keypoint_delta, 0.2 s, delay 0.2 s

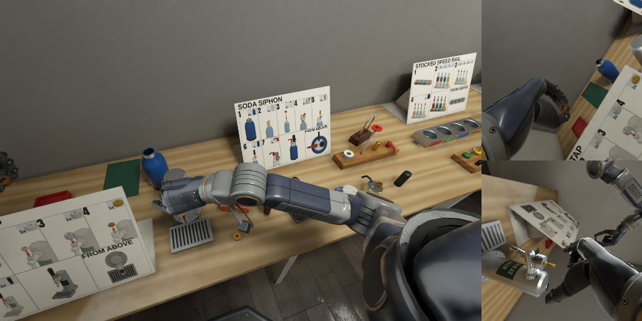R -167 469 300, -46 58 67, -82 0 -57, 71, tips 15 -12 123, 15 104 124, 6 44 74, -10 40 66, -21 39 59. L -482 349 253, -21 94 27, -11 25 -96, 14, tips 15 -31 125, 23 -61 125, 6 -60 126, -10 -43 56, -22 -42 51. Base. Head -17 49. Camera 727, 0 75 66, 100 0 0

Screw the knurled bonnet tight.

R503471507509538459544529507t500521495i499485500m500500500r500500499l501500500 L500500500502496513499503486t501490498i499506498m501504498r500500500l501501501 B500500500 E501500
